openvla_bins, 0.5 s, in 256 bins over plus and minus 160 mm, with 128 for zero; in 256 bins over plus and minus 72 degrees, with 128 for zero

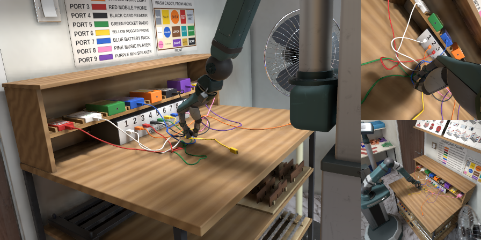R 36 41 1008, 14 93 33, -79 -9 60, 4, tips 14 37 124, 25 55 127, 6 56 125. Base. Camera 1117, -8 -96 -25

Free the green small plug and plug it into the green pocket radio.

127 133 107 144 106 119 48 128 127 128 127 129 127 128 129 128 128 128 128
